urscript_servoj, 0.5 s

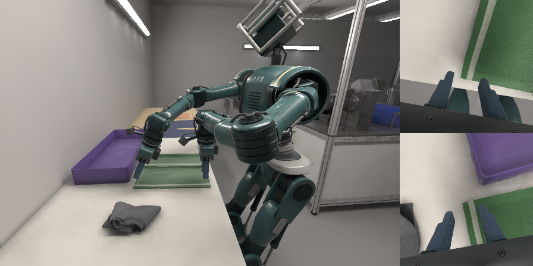R joints 82 -16 -100 46 66 -71 72, 578 121 918, 41 -3 -91, -6 -100 1, 40. L joints 76 45 -92 128 74 -87 80, 329 140 916, 0 0 -100, -5 -100 0, 40. Torso joints 432. Base. Camera 433 793 1276, -12 -95 -30, -99 12 1
servoj([1.4331, -0.2742, -1.7400, 0.8102, 1.1517, -1.2383, 1.2650]) # right
rq_move(163) # right
servoj([1.3188, 0.7863, -1.6120, 2.2289, 1.2959, -1.5101, 1.4029]) # left
rq_move(162) # left
set_torso([0.432])
set_base([0.000, 0.000, 0.0000])

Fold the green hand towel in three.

servoj([1.3393, -0.2839, -1.7726, 0.7578, 1.0896, -1.1575, 1.2679]) # right
servoj([1.2231, 0.7554, -1.6715, 2.1669, 1.1682, -1.4406, 1.3994]) # left
